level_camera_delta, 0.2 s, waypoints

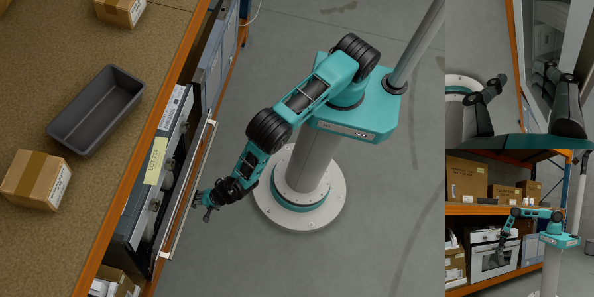R -40 1559 583, -40 91 12, -87 -42 27, 34, tips 0 -25 122, 19 23 123, 0 24 123, -19 24 123. Camera 2175, 2 89 46, 100 -2 0

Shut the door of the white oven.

R467491510500500500501t500500500i500501500m500501500r500500500
